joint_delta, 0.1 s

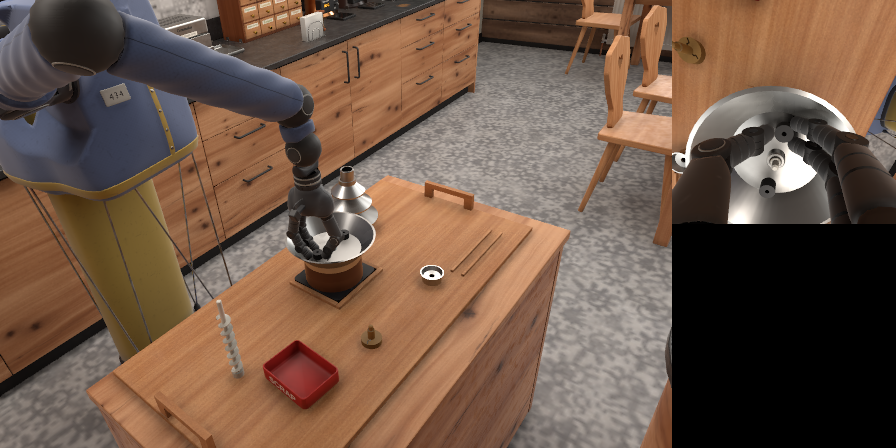R joints 111 17 -126 110 -56 9 -3, 693 -20 133, 1 0 -100, -100 -5 -1, 18, tips 0 -24 177, 15 17 178, -15 16 179. Torso joints 717. Base. Camera 1296 -820 863, -47 69 -55, 85 51 -8

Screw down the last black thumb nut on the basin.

R499500499500501500489495t500500500i500496500m500494500 B500500500
